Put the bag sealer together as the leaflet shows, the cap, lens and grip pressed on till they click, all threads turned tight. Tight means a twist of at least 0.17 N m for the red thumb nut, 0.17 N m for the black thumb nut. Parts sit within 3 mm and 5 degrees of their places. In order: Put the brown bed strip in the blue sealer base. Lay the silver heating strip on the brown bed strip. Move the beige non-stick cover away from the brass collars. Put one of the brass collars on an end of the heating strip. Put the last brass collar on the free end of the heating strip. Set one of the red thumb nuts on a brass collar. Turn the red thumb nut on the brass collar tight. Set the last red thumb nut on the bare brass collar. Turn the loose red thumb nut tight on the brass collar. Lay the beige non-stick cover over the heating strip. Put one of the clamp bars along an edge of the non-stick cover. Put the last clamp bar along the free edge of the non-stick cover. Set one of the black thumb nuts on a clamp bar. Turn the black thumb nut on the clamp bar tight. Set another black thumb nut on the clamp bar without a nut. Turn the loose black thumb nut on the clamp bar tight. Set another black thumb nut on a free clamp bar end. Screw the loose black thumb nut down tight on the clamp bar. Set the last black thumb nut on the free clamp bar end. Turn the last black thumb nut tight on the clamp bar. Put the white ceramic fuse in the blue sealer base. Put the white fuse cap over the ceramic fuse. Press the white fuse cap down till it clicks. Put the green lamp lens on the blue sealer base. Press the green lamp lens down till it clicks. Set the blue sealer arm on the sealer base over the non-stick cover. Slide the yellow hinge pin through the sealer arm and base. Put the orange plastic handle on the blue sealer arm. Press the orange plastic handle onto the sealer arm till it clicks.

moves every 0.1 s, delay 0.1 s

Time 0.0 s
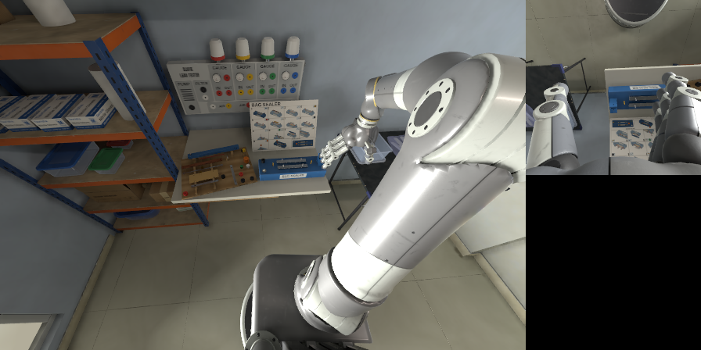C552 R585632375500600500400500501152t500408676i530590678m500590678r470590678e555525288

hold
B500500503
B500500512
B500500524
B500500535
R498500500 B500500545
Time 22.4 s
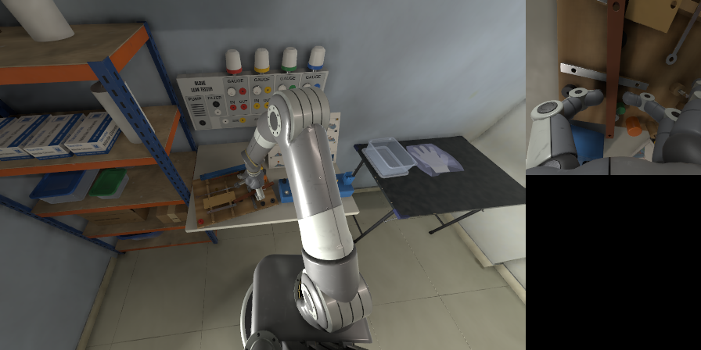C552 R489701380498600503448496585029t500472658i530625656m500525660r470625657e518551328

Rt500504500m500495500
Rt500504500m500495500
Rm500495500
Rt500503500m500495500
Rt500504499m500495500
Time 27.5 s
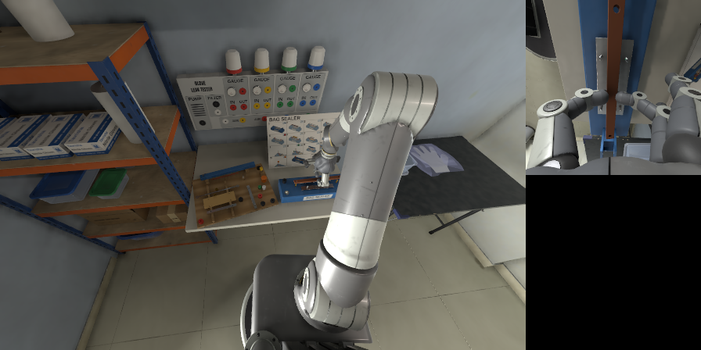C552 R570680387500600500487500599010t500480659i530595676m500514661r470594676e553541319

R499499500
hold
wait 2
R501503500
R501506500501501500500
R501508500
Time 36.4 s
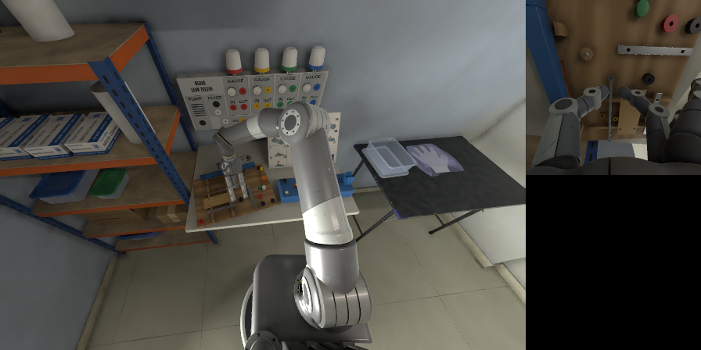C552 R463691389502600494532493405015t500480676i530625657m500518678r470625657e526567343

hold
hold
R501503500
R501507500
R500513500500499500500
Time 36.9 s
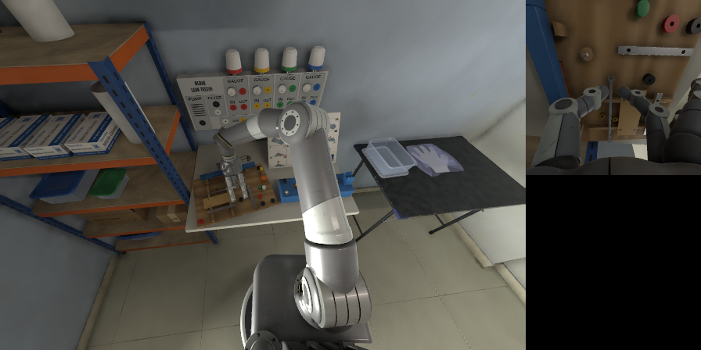C552 R463693389502600493532493406015t500480676i530625657m500518678r470625657e526568344

R499516500
R499516500
R500514500
R501510500
R500505501
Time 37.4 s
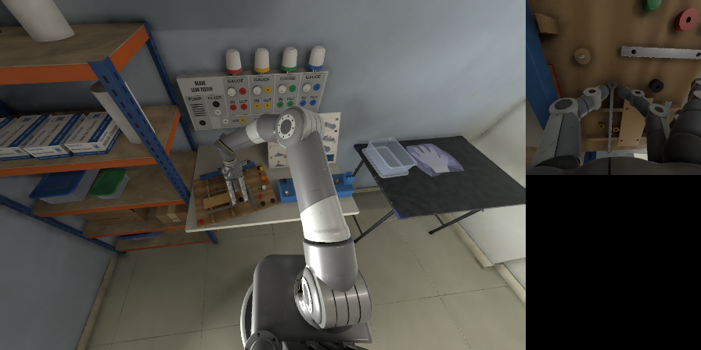C552 R462701389503600493533493406015t500480675i530625657m500518678r470624657e524573346

hold
Rt500498501
R501502499t500502501m500496500
Rt500503501
Rm500496500
Rt500505500m500495500
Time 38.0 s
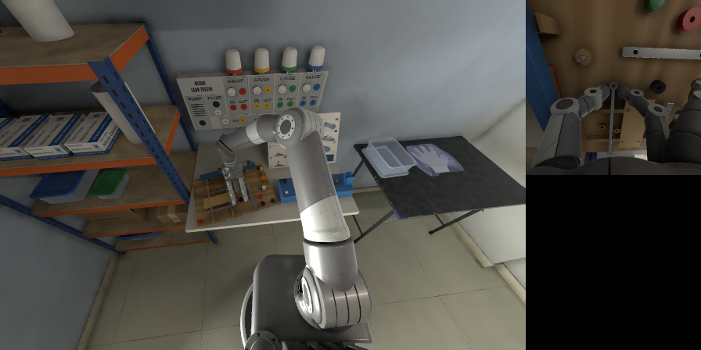C552 R462701390502600494533494406010t500482676i530625657m500515678r470624657e524573346

Rt500505500
Rt500505500m500495500
Rt500501500m500499500
Rt500506497i500497503m500489495r500498501
Rt500512494i500493506m500480490r500495505
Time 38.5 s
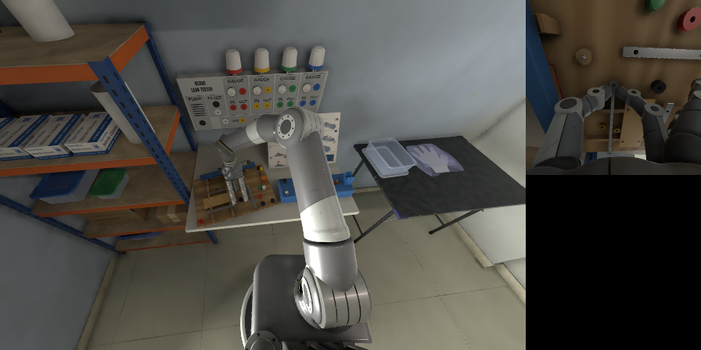C552 R462701390502600494533494406004t500485676i530625657m500512679r470624657e524573346

Rt500516492i500493506m500475487r500491507
Ri500492506r500492506
Ri500492506r500492506
Ri500492506r500492505
Ri500492505r500492505
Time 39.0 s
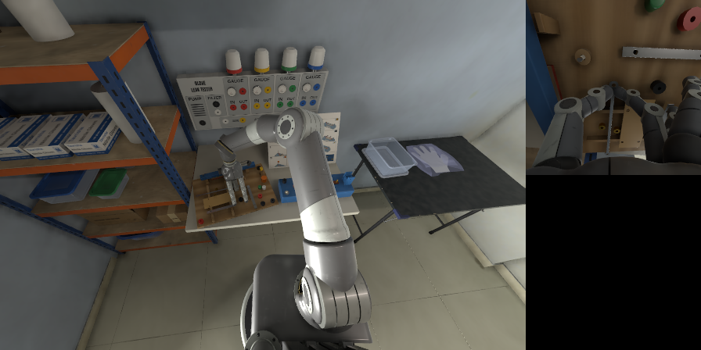C552 R462701390502600494533494406000t500487675i530614666m500510677r470612667e524573346

Ri500492505r500492505
Ri500492505r500492505
Ri500492505r500492505
Ri500493504
hold
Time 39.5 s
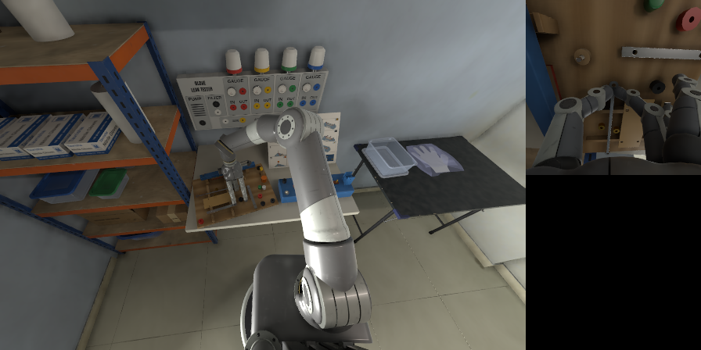C552 R462701389502600493533493406000t500487675i530602673m500510677r470605671e524573346

hold
hold
R500498500t500514494i500498501
R500493500
R501486500
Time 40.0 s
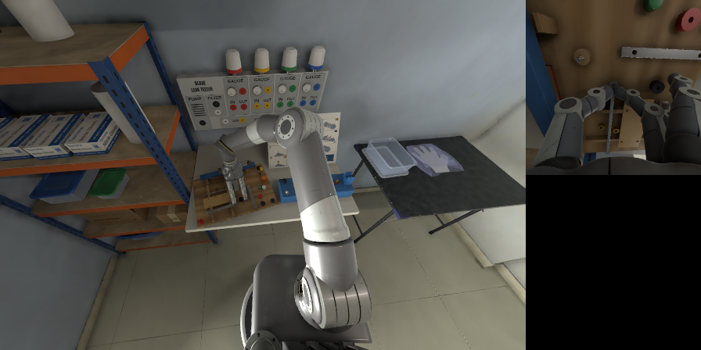C552 R462700389503600493533492406000t500487675i530598675m500510677r470604673e524572346

R502480500500502500500
R506475500500508501500
R511472499500515501500
R516472499501523501500t500513494i500499500r500499500
R521473498501529501500
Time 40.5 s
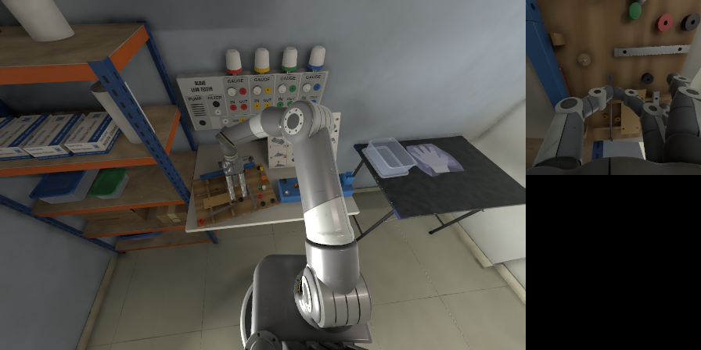C552 R466688389500600494516494402000t500489674i530597676m500506676r470601674e530562340

R525474498500533501500t500501502i500528481m500500503r500524483
R526474498500536500500
R526474498500537500500t500502501
R526475497501537500500t500505498i500506495m500491496r500505495
R526479497501534500500t500507497i500493506m500489495r500494505
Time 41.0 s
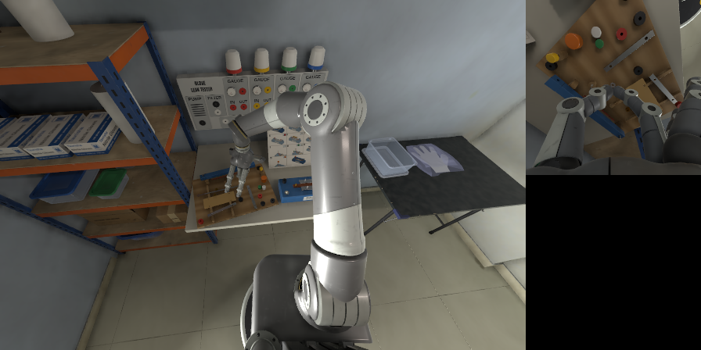C552 R480673388496600497451495413000t500488676i530623658m500508679r470623658e537546327

R517489499500520500500t500504499i500493506m500495498r500492506
Rt500504499i500493506m500495498r500492506
Ri500497502r500493505
Rt500503498i500499500m500496498
R500500499500500500500i500502499r500499501
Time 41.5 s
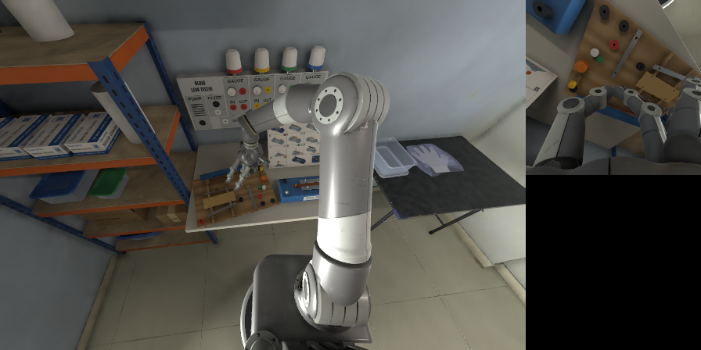C552 R485669388495600499431496428000t500489676i530615665m500508679r470613666e539543324

R500500500i500505496
Ri500505496m500495498
R498502500500496500500t500500499i500504497m500498498r500502498
R495506500499492500500t500495499i500505496m500505499r500507495
R490511501498486501500t500490500i500506495m500511500r500511492
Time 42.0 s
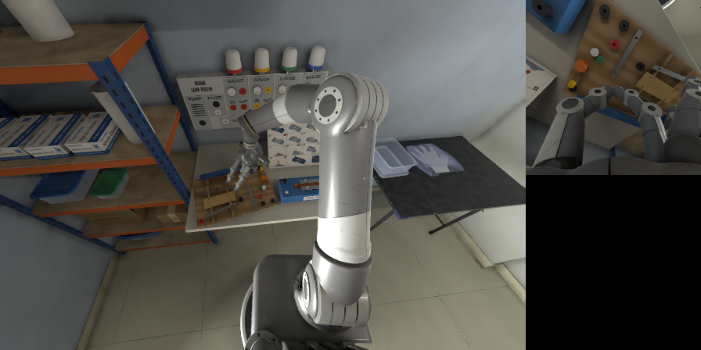C552 R485670388495600498434495425000t500488676i530619662m500508678r470614665e538545326

R485515502498479501500i500505496m500511500r500509492
R481520504498473501500m500508501
R477524503497468501500m500503500r500503497
R475526503496466500500t500499500i500502498r500503497
R476526504497466499500r500503497
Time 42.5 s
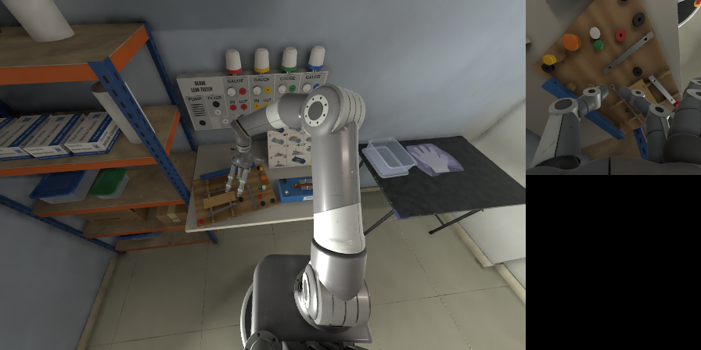C552 R475680389496599490477490403017t500479676i530623659m500519678r470620661e534559338

R478523503497469500500t500501500m500499500r500503497
R481518502497474500500r500503497
R487513501499481499500r500503497
R491509501500488499500r500503497
R496504500500494500500r500507494
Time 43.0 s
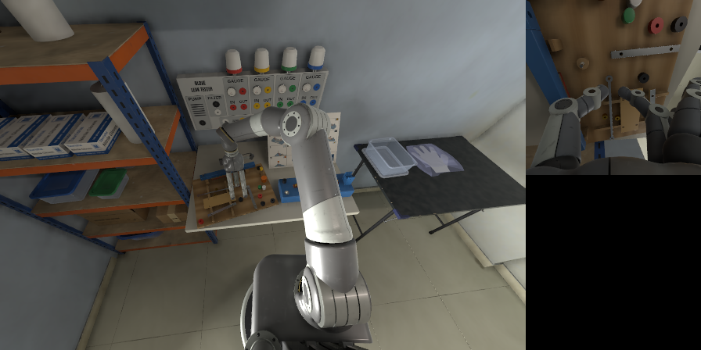C552 R465691390504599485526484405016t500479676i530623659m500518678r470618663e525571345

R499502500
Rr500508493
Rr500503497
hold
R500502500
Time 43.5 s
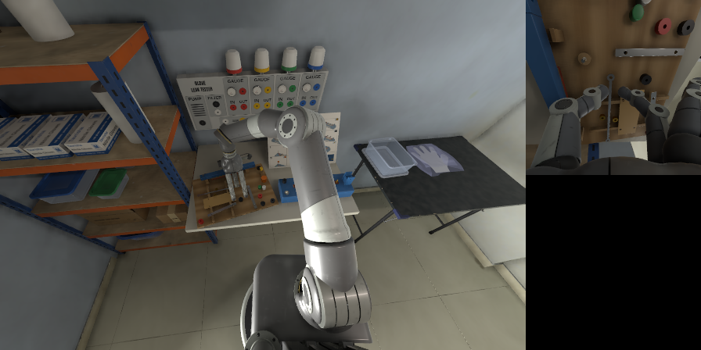C552 R464692390505599485529484406016t500479676i530623659m500518678r470625657e525572346

R500506500
R500511499
R501515499
R501516499
R500515500
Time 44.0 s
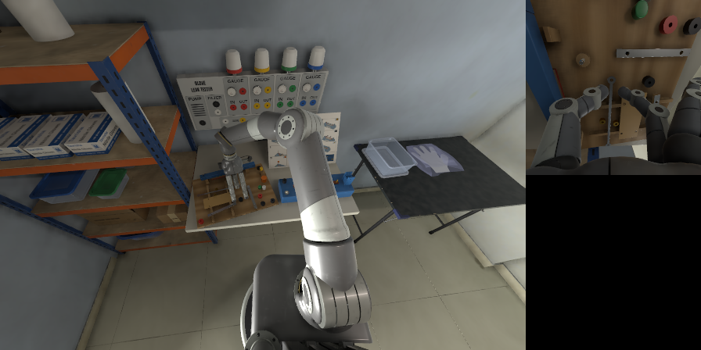C552 R464697390505599485529484406016t500479676i530623659m500518678r470625657e524575347

R500510500
R501506500
hold
Rt500499501
Rt500498501
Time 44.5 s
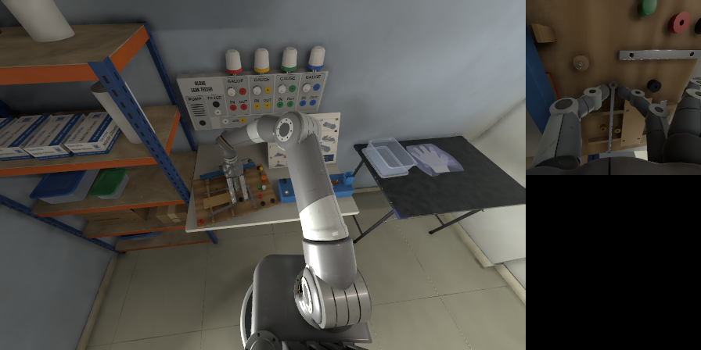C552 R464700390504599486529485405014t500481675i530623659m500518678r470625657e524577348

R501503499t500500501i500502498m500498500
Rt500503501m500495500
hold
Rt500504500m500495500
Rt500505500m500495500
Rm500495500
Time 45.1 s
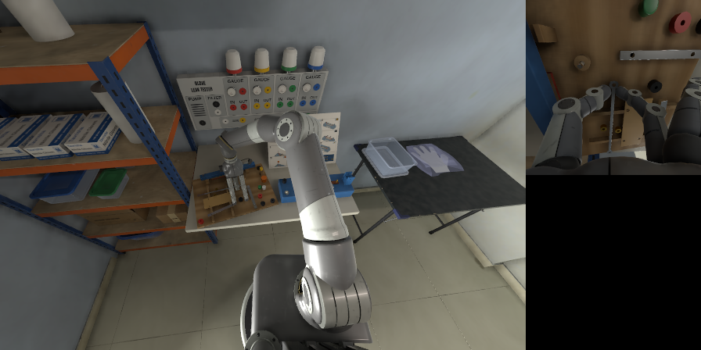C552 R464700390504599486529485405004t500485675i530622660m500513678r470625657e524577348

Rt500499500m500499500
Rt500504498i500502498m500491496r500498502
Rt500510496i500498502m500482491r500493506
Rt500516493i500494505m500475487r500493506
Rt500514494i500492506m500480490r500492506
